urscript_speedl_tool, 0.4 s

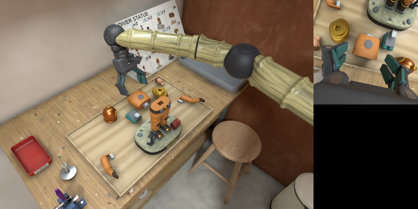R -80 642 706, 30 91 -29, -69 0 -72, 97. Base. Camera 725, 2 73 69, 100 -3 0

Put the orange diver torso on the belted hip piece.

speedl(in_tool([-0.002, 0.000, 0.011, 0.00, -0.01, 0.00]), a=5)
rq_move(35)
set_base([0.000, 0.000, 0.000])
